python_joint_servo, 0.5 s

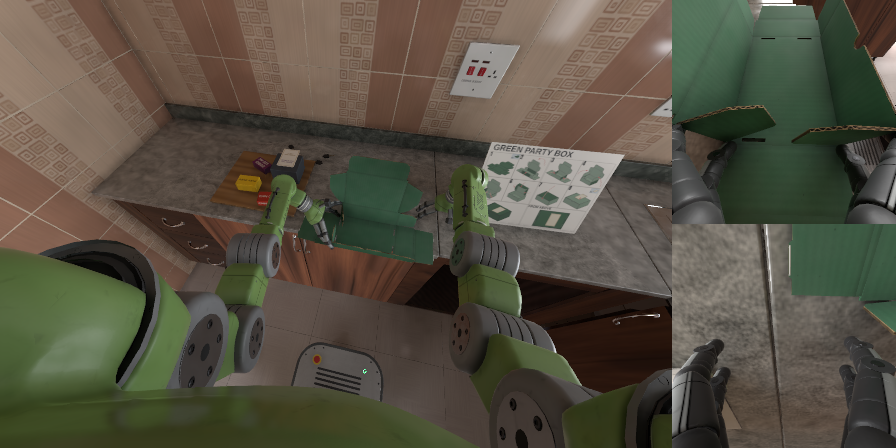R joints 7 39 27 19 28 -90 -70, 695 -270 911, 18 0 -98, 1 100 0, 126, tips 18 -74 146, 18 74 147, -18 74 147, -18 -73 147. L joints 11 11 54 12 79 -107 16, 566 109 908, 1 -72 -70, -100 1 -3, 126, tips 18 100 128, 18 -102 129, -18 -64 147, -18 70 145. Torso joints 800. Base. Head 12 56. Camera 100 15 1635, 55 12 -83, 21 -98 0
right.servo_j([0.127, 0.679, 0.471, 0.339, 0.484, -1.564, -1.229])
right.gripper.move(0.126)
right.move_thumb(0.018, -0.074, 0.146)
right.move_index(0.018, 0.074, 0.147)
right.move_middle(-0.018, 0.074, 0.147)
right.move_ring(-0.018, -0.073, 0.147)
left.servo_j([0.188, 0.198, 0.949, 0.204, 1.379, -1.864, 0.277])
left.gripper.move(0.126)
left.move_thumb(0.018, 0.100, 0.128)
left.move_index(0.018, -0.102, 0.129)
left.move_middle(-0.018, -0.064, 0.147)
left.move_ring(-0.018, 0.070, 0.145)
torso.move(0.800)
base.move(0.000, 0.000, 0.000)
head.move(0.211, 0.979)

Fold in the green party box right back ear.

right.servo_j([0.094, 0.292, 0.753, 0.583, 0.523, -1.657, -1.155])
right.move_thumb(0.018, -0.074, 0.147)
right.move_index(0.018, 0.074, 0.146)
right.move_ring(-0.018, -0.074, 0.147)
left.servo_j([0.183, 0.240, 0.897, 0.181, 1.375, -1.861, 0.277])
left.move_ring(-0.018, 0.061, 0.147)
head.move(0.208, 0.979)
